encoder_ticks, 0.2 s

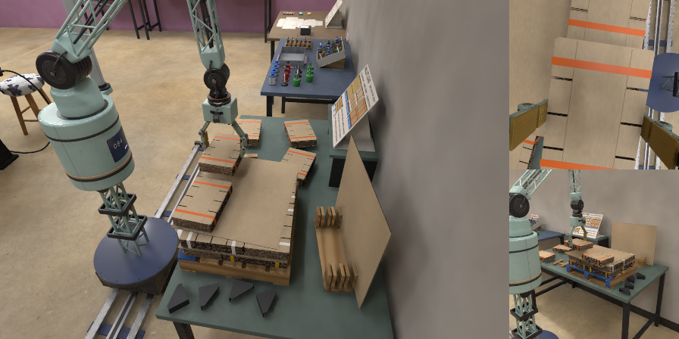R joints -4 44 130 0 6 99, 607 38 284, 0 0 -100, -100 9 0, 150. Torso joints 344. Base. Camera 939 -1007 1055, -15 76 -63, 99 17 -3
2005,2553,3524,2048,2118,3176,150,344,0,0,2048

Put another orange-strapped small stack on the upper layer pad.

2006,2560,3523,2057,2112,3173,141,344,0,0,2048
